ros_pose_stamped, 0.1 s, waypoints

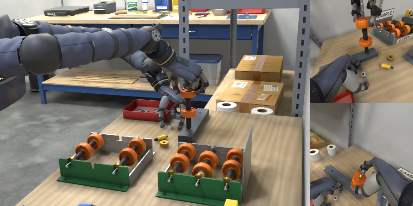R 682 65 161, -2 39 -92, 100 7 1, 46, tips 14 13 124, 24 73 126, 7 75 125, -10 43 56, -22 42 51. L 614 132 15, -10 -44 -89, -98 21 0, 28, tips 15 -17 124, 15 -76 126, 7 -44 74, -10 -40 66, -22 -39 59. Base. Camera 805 -1070 523, -19 92 -33, 98 18 -4
right_pose: {position: {x: 0.6824, y: 0.0653, z: 0.1606}, orientation: {x: -0.668, y: -0.718, z: -0.138, w: 0.140}}
right_gripper: {position: 0.0459}
right_thumb: {thumb_x: 0.0144, thumb_y: 0.0127, thumb_z: 0.1244}
right_index: {index_x: 0.0239, index_y: 0.0726, index_z: 0.1259}
right_middle: {middle_x: 0.0068, middle_y: 0.0747, middle_z: 0.1254}
right_ring: {ring_x: -0.0101, ring_y: 0.0432, ring_z: 0.0562}
right_little: {little_x: -0.0220, little_y: 0.0421, little_z: 0.0510}
left_pose: {position: {x: 0.6135, y: 0.1318, z: 0.0155}, orientation: {x: 0.614, y: -0.755, z: 0.144, w: 0.180}}
left_gripper: {position: 0.0281}
left_thumb: {thumb_x: 0.0152, thumb_y: -0.0167, thumb_z: 0.1243}
left_index: {index_x: 0.0148, index_y: -0.0758, index_z: 0.1256}
left_middle: {middle_x: 0.0065, middle_y: -0.0438, middle_z: 0.0739}
left_ring: {ring_x: -0.0099, ring_y: -0.0399, ring_z: 0.0661}
left_little: {little_x: -0.0216, little_y: -0.0388, little_z: 0.0594}
base: {forward: 0.0000, left: 0.0000, turn_left: 0.000}

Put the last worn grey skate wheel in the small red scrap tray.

right_pose: {position: {x: 0.6816, y: 0.0373, z: 0.1629}, orientation: {x: -0.668, y: -0.718, z: -0.138, w: 0.140}}
right_gripper: {position: 0.0618}
right_thumb: {thumb_x: 0.0144, thumb_y: 0.0060, thumb_z: 0.1244}
right_index: {index_x: 0.0240, index_y: 0.0841, index_z: 0.1259}
right_middle: {middle_x: 0.0068, middle_y: 0.0837, middle_z: 0.1254}
right_ring: {ring_x: -0.0101, ring_y: 0.0417, ring_z: 0.0597}
right_little: {little_x: -0.0215, little_y: 0.0406, little_z: 0.0540}
left_pose: {position: {x: 0.6133, y: 0.1316, z: 0.0160}, orientation: {x: 0.613, y: -0.755, z: 0.148, w: 0.180}}
left_gripper: {position: 0.0225}
left_thumb: {thumb_x: 0.0152, thumb_y: -0.0202, thumb_z: 0.1243}
left_index: {index_x: 0.0148, index_y: -0.0699, index_z: 0.1256}
left_middle: {middle_x: 0.0065, middle_y: -0.0439, middle_z: 0.0740}
left_ring: {ring_x: -0.0099, ring_y: -0.0400, ring_z: 0.0659}
left_little: {little_x: -0.0209, little_y: -0.0388, little_z: 0.0587}
